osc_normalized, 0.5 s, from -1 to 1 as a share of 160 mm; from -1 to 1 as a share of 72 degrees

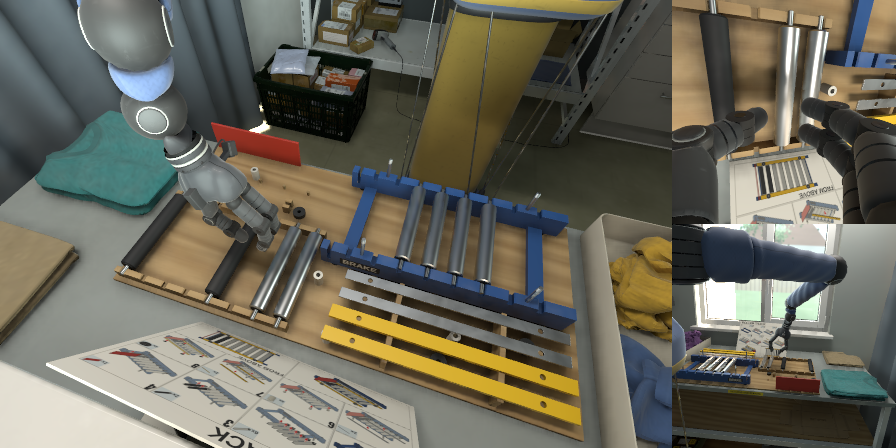R 799 -461 131, 3 33 -94, 7 94 33, 33, tips 0 -29 177, 15 27 178, -15 27 178. Base. Camera 1105 -225 653, -57 -14 -81, -25 97 0

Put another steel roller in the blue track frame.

[0.002, 0.045, -0.124, 0.000, 0.000, 0.000, 0.57, 0.000, 0.000, 0.000, 0.000, 0.000, 0.000, 0.000, 0.000, 0.000, 0.000, 0.000, 0.000]
